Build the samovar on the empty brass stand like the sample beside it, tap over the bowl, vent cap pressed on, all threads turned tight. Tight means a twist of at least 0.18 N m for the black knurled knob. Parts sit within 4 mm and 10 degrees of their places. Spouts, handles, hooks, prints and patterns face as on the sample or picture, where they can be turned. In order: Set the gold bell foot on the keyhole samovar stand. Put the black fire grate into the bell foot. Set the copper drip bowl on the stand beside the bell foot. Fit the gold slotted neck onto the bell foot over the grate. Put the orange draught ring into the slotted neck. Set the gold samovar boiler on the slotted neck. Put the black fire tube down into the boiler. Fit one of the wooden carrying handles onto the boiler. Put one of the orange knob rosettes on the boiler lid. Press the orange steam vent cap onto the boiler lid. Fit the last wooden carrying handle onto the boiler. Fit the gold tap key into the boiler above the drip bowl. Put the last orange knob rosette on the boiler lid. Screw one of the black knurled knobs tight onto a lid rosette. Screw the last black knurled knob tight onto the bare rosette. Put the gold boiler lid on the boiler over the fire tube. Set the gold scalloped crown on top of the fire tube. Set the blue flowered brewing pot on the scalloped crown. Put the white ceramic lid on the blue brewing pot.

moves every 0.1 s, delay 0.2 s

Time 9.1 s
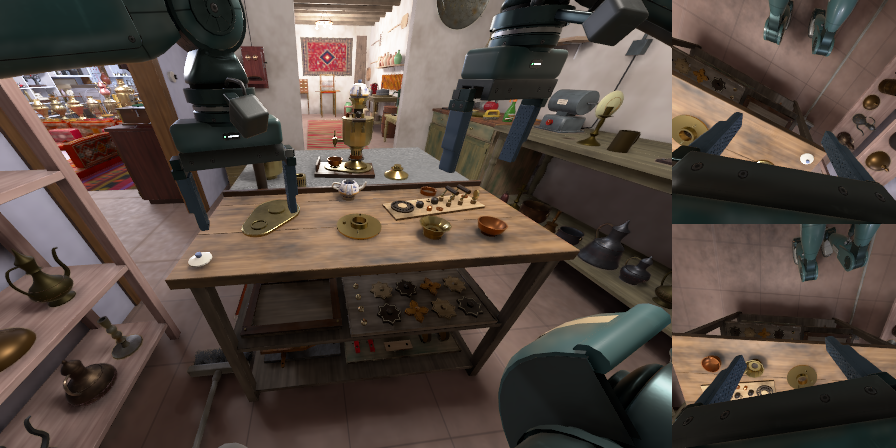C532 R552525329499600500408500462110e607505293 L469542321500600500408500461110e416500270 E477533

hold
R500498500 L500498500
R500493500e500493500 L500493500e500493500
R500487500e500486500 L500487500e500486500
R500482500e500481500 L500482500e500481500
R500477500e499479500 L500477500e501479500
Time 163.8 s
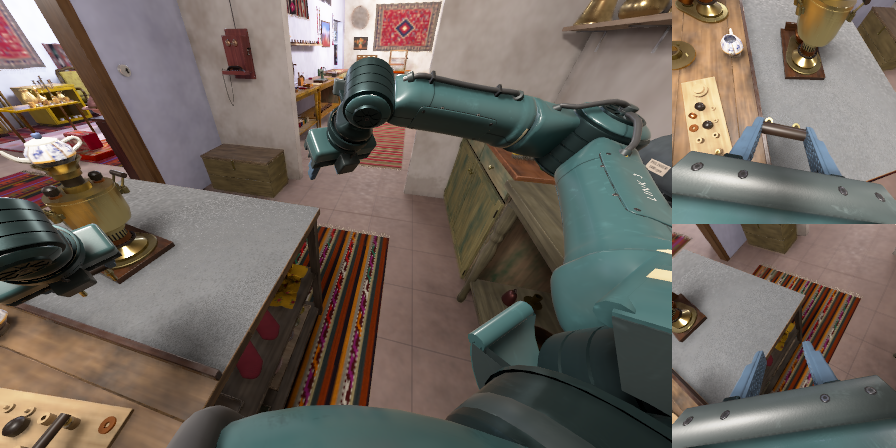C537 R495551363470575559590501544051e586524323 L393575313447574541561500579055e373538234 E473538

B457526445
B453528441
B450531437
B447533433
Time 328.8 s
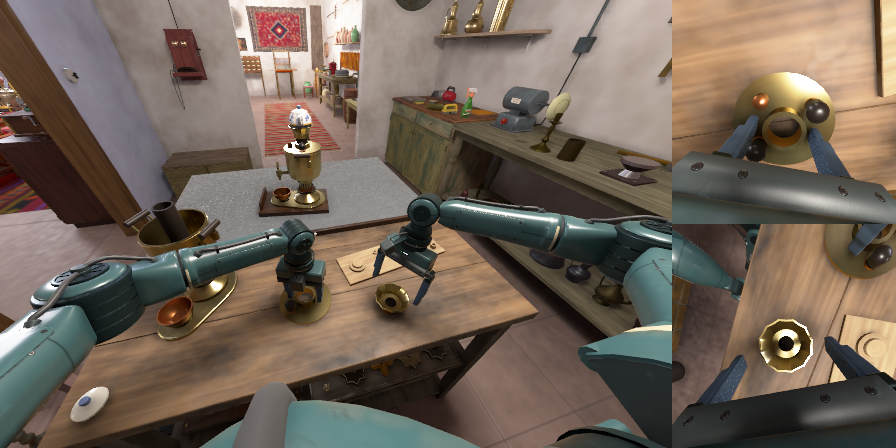C537 R537617337482597482429500570108e607554303 L478633341500600500599500485070e423563293 E486538

L500499500500500500460
L500499500500500500460
L500500500500500500460
L500500500500500500460
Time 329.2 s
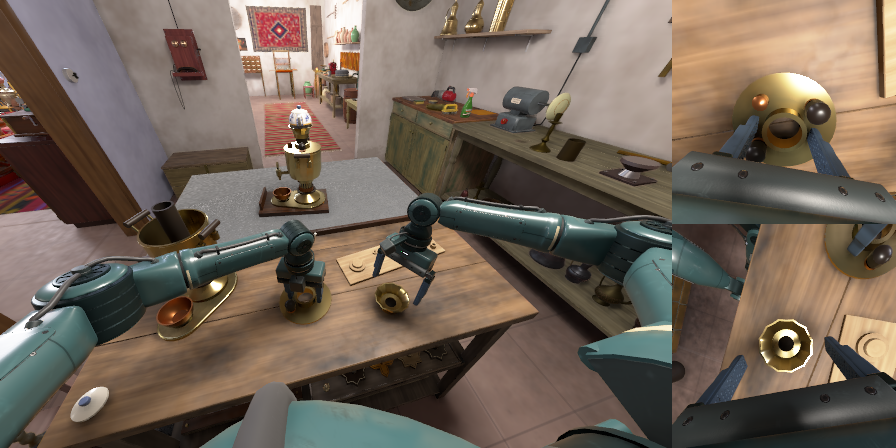C537 R537617337482597482429500570108e607554303 L478633341500600500599500485059e423563293 E486538

L500500500500500500490
L500500500500500500490
L500500500500500500490
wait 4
R499505499 L500495500
R498511499 L500489500
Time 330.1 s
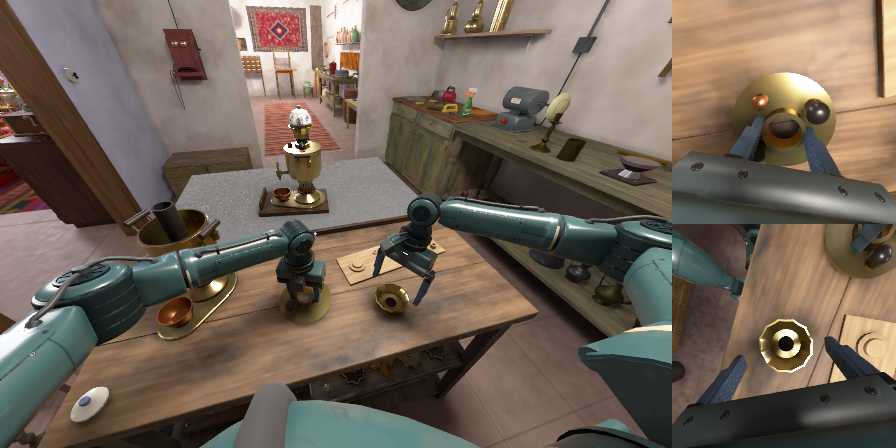C537 R537617337482597482429500570108e607554303 L478633341500600500599500485054e423563293 E486538

R499518499501500501500 L499482499e495488502
R499523499 L497478496500498500500
R500521499 L491480484500491500500
R500514500 L483483472500485500500
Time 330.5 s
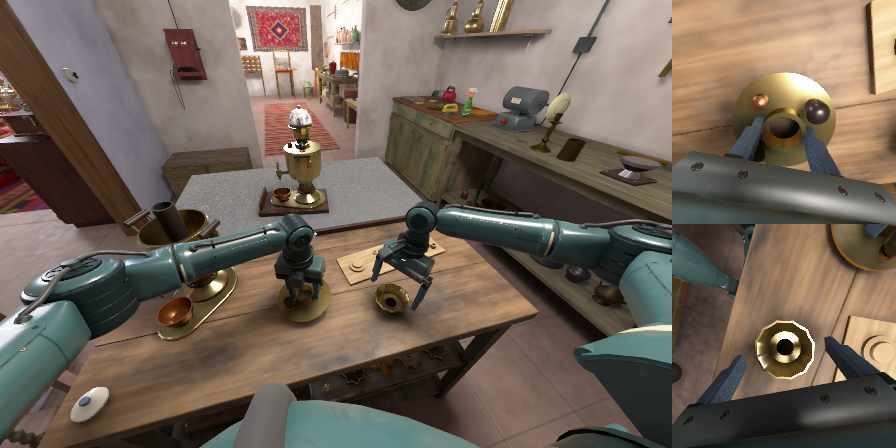C537 R536624336481596482429499570108e606557303 L478627340500600500599500486054e421560293 E486538

L475484465499481500500
R500501500500500500460 L471482463499478500500
R500500500500500500460 L468480463499477500500
R500500500500500500460 L466479465499477500500
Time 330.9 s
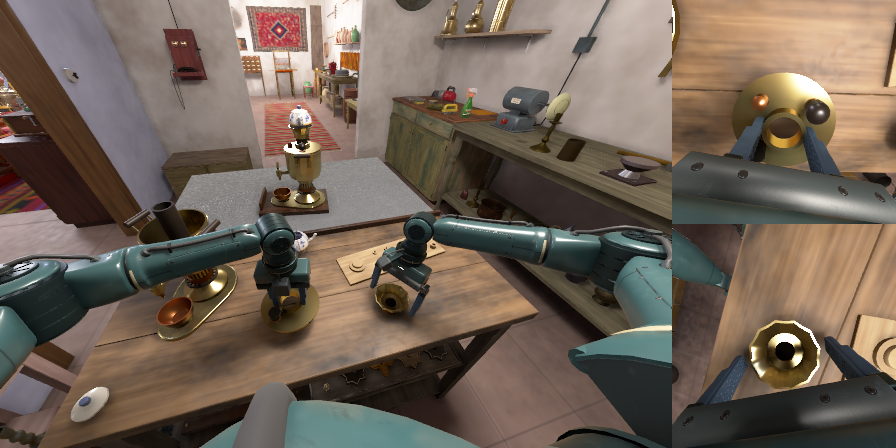C537 R536628336481596482429499570105e606559303 L468619326500600500599500514054e405558287 E486538

R500500500500500500460 L464478468500477500500e462489472
R500500500500500500490 L462477471500477500500e463486469
R500500500500500500490 L460476475499477500500e466485467
R500500500500500500490 L459476478499478500500
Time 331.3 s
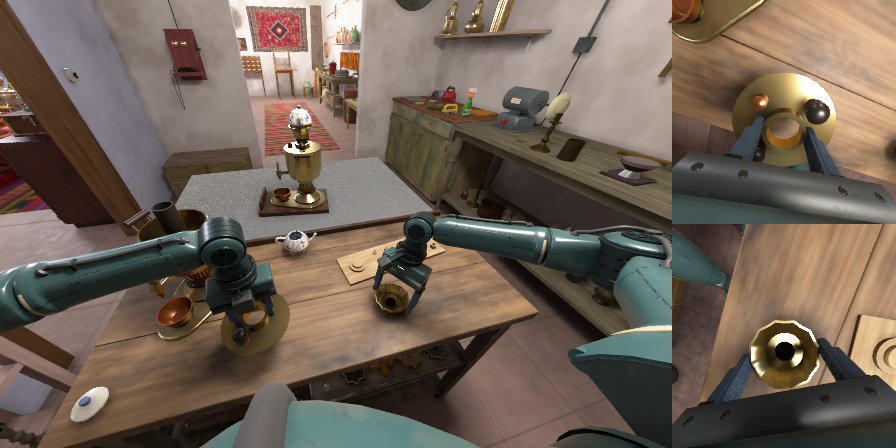C537 R536628336481596482429499570089e606559303 L452609312500600501588499547054e387553274 E486538

L458475481499477500500
L458474484499477501500
L457472487499477501500
L456472491500477500500
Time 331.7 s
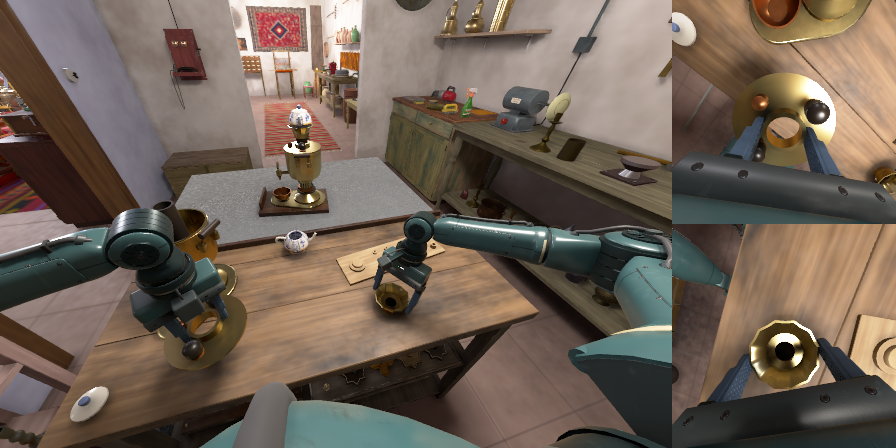C537 R536627336481596482429499570089e606559303 L434598303500600500567500574054e375547258 E486538

L455472496500477500500
L455472500500478500500
L457471504500478500500
L458470508500477501500
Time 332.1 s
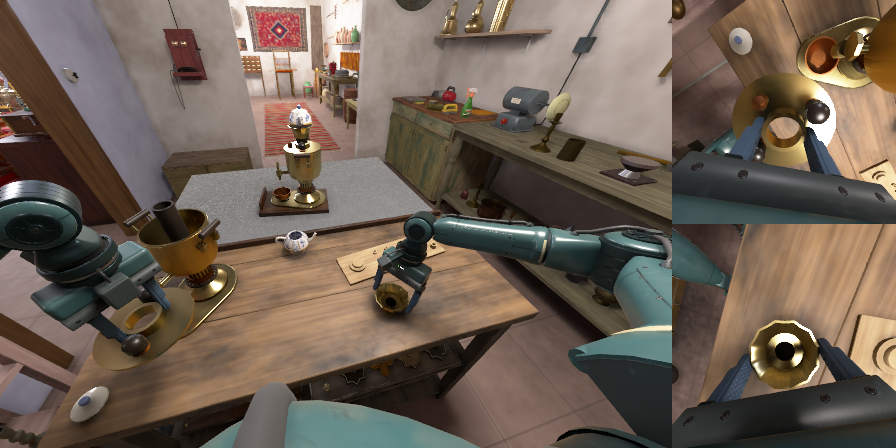C537 R536627336481596482429499570089e606559303 L415586301501600500538500593054e368542243 E486538

L459470513500477501500
L460470517500478500500e501489502
L463470522500478500500e503488510
L466471526500478501500e505490517
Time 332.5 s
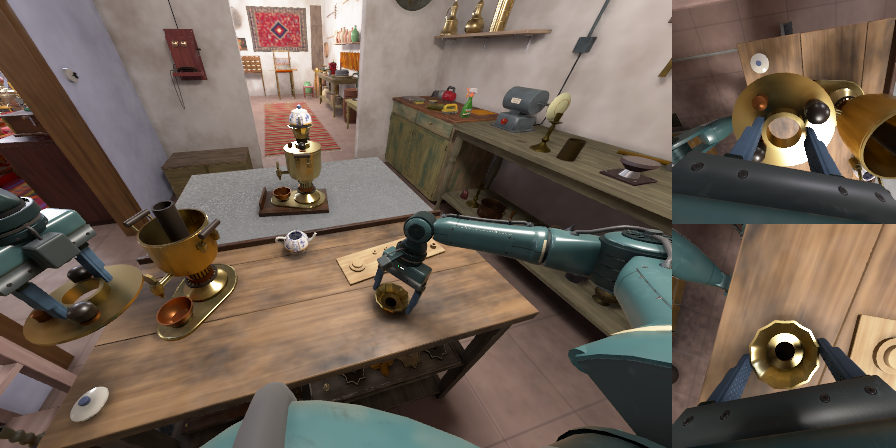C537 R536628336481596482429499570089e606559303 L396573306501600500503500600054e367538240 E486538

L469472531500477501500e509487526
Re500497502 L473473534500478500500e510480526
L479476533500481501500e514478528
L484480530501484501500e514479525
